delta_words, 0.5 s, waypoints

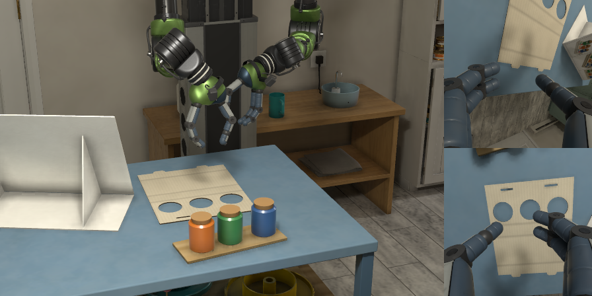R -32 644 1654, 7 97 -24, -96 0 -29, 39, tips 0 -28 145, 12 27 147, -12 27 147. L 30 664 1891, -43 81 -41, -73 -57 -37, 46, tips 0 32 146, 12 -31 147, -12 -31 147. Base. Camera 807, 0 37 93, 100 1 0

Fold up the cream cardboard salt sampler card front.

R right 5 down 105 near 3 tipaway 13 tipleft 4 open 1t500500500i500501500m500501500 L left 21 down 85 near 10 tipaway 7 cw 5 tipleft 3t500500500i500500500m500500500 B500500500
